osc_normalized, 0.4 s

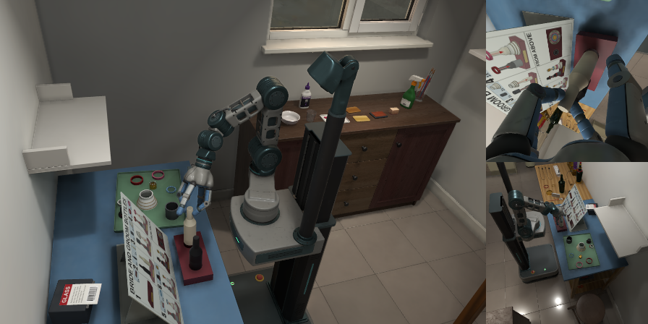R 339 11 207, 37 48 -79, -79 61 0, 17, tips 0 -18 157, 99 0 155, 0 19 157, -99 0 155. Base. Camera 542 1027 1211, -28 -75 -60, -95 29 8

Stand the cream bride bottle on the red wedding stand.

[-0.004, 0.008, -0.007, 0.000, 0.000, 0.000, 0.97, 0.000, 0.000, 0.000, 0.007, 0.000, -0.003, 0.000, 0.000, 0.000, 0.000, 0.000, 0.000, 0.000, 0.000, 0.000]
